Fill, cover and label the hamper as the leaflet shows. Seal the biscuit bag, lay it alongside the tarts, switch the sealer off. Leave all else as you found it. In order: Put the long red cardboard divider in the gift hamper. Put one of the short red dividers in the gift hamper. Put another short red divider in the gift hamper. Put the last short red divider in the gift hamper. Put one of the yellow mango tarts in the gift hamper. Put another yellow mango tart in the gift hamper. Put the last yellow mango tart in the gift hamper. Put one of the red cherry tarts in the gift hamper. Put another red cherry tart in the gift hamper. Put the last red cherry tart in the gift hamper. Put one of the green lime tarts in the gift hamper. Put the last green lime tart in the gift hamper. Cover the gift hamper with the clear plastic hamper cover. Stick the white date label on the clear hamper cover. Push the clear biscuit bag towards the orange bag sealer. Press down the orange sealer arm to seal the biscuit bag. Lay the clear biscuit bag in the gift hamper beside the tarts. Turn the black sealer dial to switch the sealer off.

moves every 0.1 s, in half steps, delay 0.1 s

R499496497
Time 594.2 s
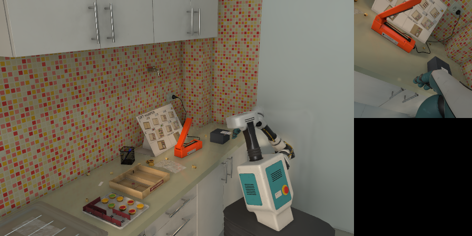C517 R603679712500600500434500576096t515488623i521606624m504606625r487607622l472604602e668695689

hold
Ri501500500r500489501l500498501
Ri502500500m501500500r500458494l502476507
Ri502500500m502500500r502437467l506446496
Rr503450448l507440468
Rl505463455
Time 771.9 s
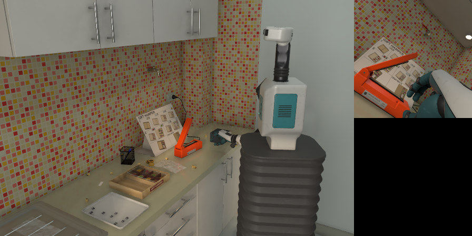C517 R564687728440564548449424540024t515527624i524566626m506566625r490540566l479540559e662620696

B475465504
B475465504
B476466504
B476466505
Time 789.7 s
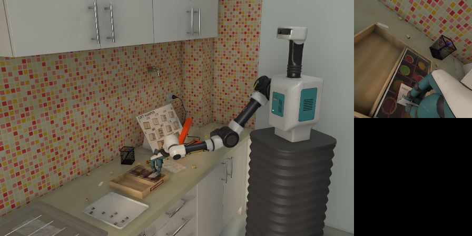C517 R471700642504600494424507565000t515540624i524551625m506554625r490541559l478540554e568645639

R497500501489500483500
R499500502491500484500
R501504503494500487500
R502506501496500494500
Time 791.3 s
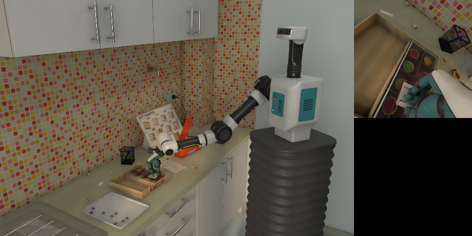C517 R469702643516598486426521564018t514529624i524561625m506563625r490541561l478540555e560638640

R494496504t501489499i500510500r500499503l501499503
Ri500506500r500500502
Rt500499500i499503500r500500502l500500502
Rt500509500i500499500m500498499r500500501l500500501
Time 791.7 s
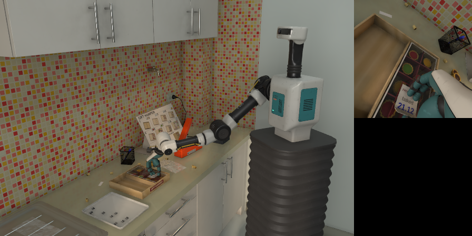C517 R468702644515598486426521564034t515519623i523569624m506567625r490540565l479539559e559637640

Rt501512500i500497500m500497499r500500497l500501498
Rr500500497l501501497
Ri500498500r500500497
Rt500503499i500498500m500499500r500500497l501501498
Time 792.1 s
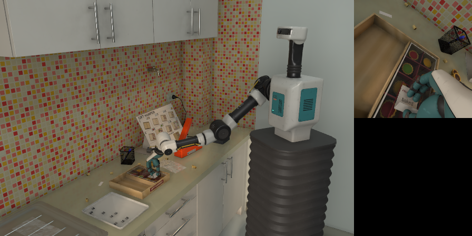C517 R468702644515598486426521564021t516529624i523566624m506565624r490540562l479540556e559637640

Rm500499500l500500498
Rt499500500r500501497l500500498
R504498499t499499501i500501501m500500501l500500499
R508498496t499498501r500501500
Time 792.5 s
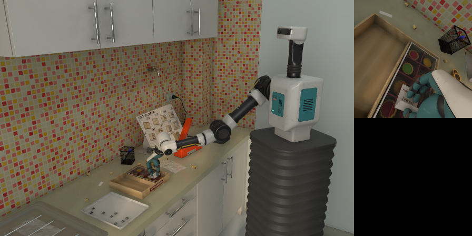C517 R468702644515598486426521564019t516530623i523564624m506564624r490541559l479540554e559637640

R513500494i500501501r500500502l500500502
R516500491m500499500r500500503
R518500491i500499500l501499502
R518500489r500500502l501499502
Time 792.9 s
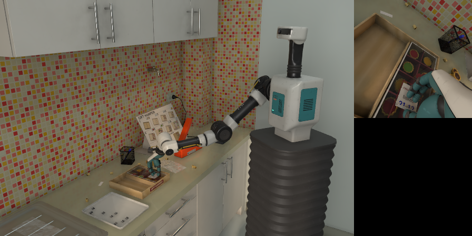C517 R470702643515598486426521564021t516529624i523565625m506563625r490541562l479540556e561639640

R518500489i500499500
R522500486r500500502
R524500485l500500501
R522500484499496497500
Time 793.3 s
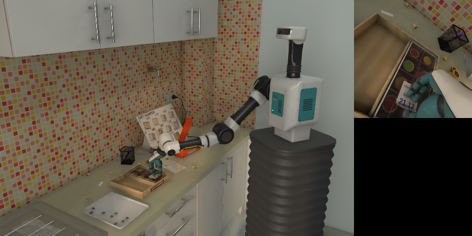C517 R472701641514598486426520564021t516529624i524567626m506563625r490541564l479539557e564642640

R522500484
R518498485499494497500t499498500i500501499m500504500
R515498488501492498500t500498500
R512496489501492498500l500500501
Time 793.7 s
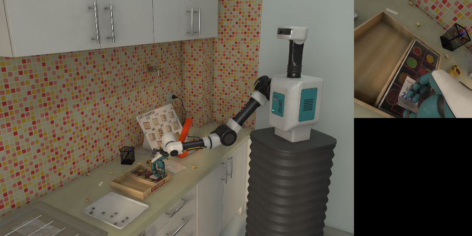C517 R475702639516598487423521561024t515527624i524566625m506566625r490541564l479539558e567644639

R512496489501492498500t500499500r500500502l500500502
R512498489498492499500i500501501
R499496502500502500500r500499501
hold
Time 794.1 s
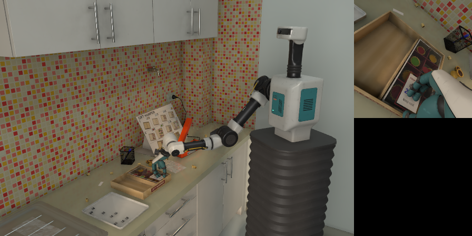C517 R477702637517598487422522558026t515527624i524567625m506567625r490541566l479539560e568645639

hold
hold
hold
R506498496
R510498489
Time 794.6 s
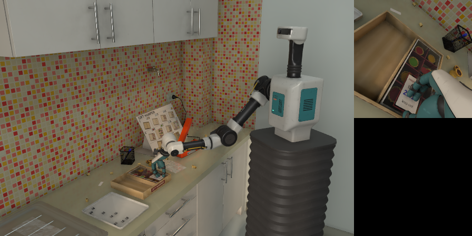C517 R476701638517598487423521560026t515527624i524567625m506567625r490540566l479539560e567645639

R515498482
R517498476i500501500
R517498481
R520498492
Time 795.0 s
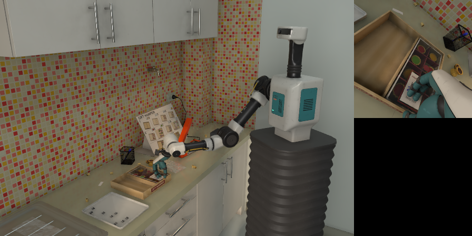C517 R479701634517598487423521560026t515527624i524568625m506567625r490540566l479539560e570646637

R518496504
R512498515
R499498521
R486498523
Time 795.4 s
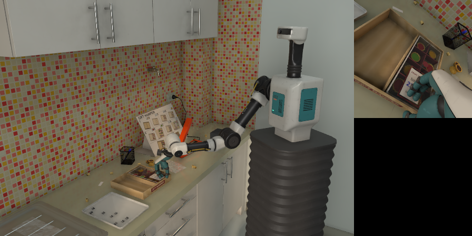C517 R480702637517598487423521560026t515527624i523567625m506567625r490540566l479539560e572648639

R476500519
R473502516
R474502519
R474502519i501505501
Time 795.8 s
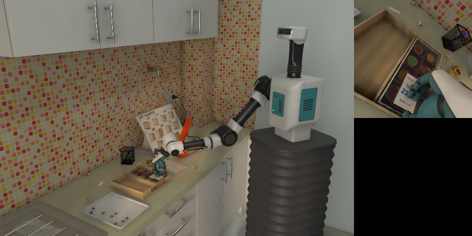C517 R475702640517598487423522559024t515527624i523564624m506566625r490540566l479539560e566644641

R475502517m500501501
R474504508i501507501m500502501
R477502498i502508502
R489502483
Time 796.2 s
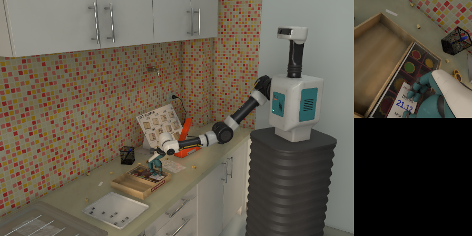C517 R469702643517598487423521560024t515527624i523565624m506566625r490540566l479539560e561639640

R502502475i502508502m501504501
R518502472i501508502m501503501
R528502474i501507502
R534500474m500499500
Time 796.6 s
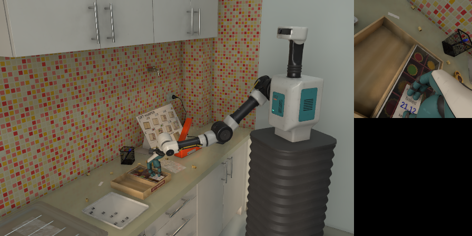C517 R471701639516598487423520560029t515527624i524572626m507569626r490540566l479539560e562640638

R531502479
R522504486i500499500
Ri500498500
Ri500496500
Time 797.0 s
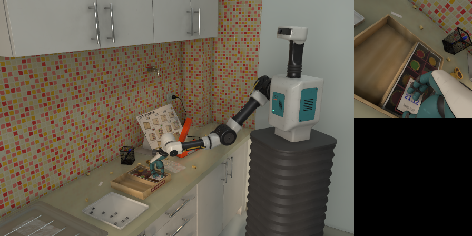C517 R474701637516598487422520560030t515526624i525574627m507568626r490540566l479539560e566643638

Ri499495499
R503496499500500500500i499495499
R503484497i499495499
R505468498500500500500i500496499
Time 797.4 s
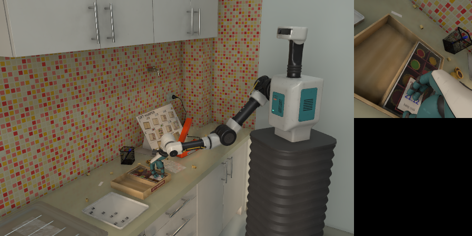C517 R474700637516598487422520560027t515526624i524569626m507568626r490540566l479539560e566643638

R508454496i500498500
R505444498
R503446499i500501500
R500456500
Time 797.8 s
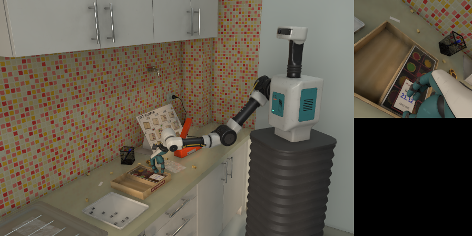C517 R474691636516598487423521560026t515526624i524567626m507568626r490540566l479539560e566644638

R503472499
R503486499
hold
hold
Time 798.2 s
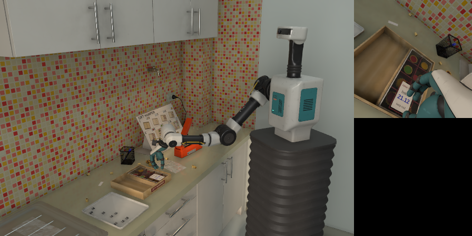C517 R474688636516598487423521560027t515526624i524568625m507568626r490540566l479539560e566643638

hold
Rt500499501i500502500
Rt500488502i500515500m500507500r500500502
Rt500467500i500536496m499523500r499505522l501499511
Rt500450490i499550487m498547492r495535546l498513536
Rt502453482i497542484m498550484r494577539l493553542
